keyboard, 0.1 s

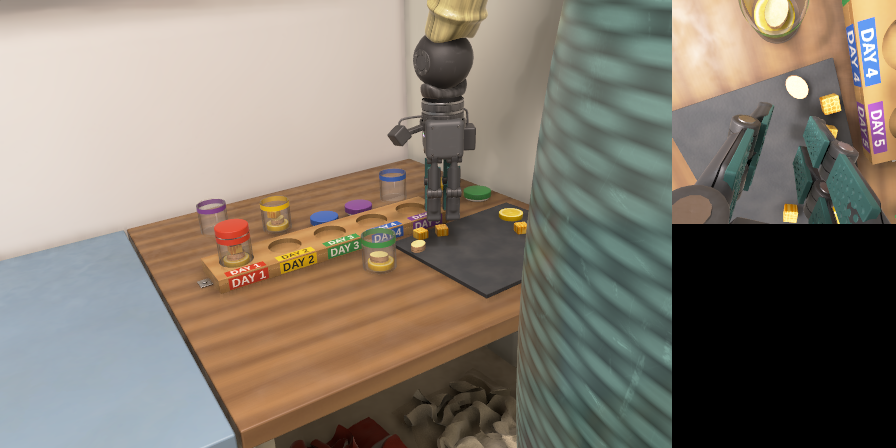R 145 359 876, -1 100 0, 6 0 100, 31. Base. Camera 447, -3 40 92, 100 8 0

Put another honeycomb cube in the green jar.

> d21 f3 w7 q2
